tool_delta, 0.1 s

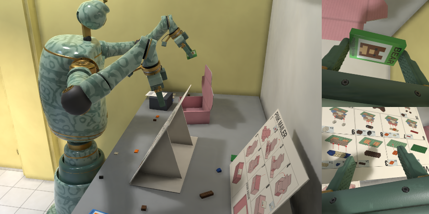R -8 410 1052, 21 95 25, -18 -21 96, 73. L 159 370 1622, 61 79 3, 4 -7 100, 84. Base. Camera 1495, 0 39 92, 100 1 0

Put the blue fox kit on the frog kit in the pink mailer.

R538458507503508513500 L500500500500500500498 B500500500
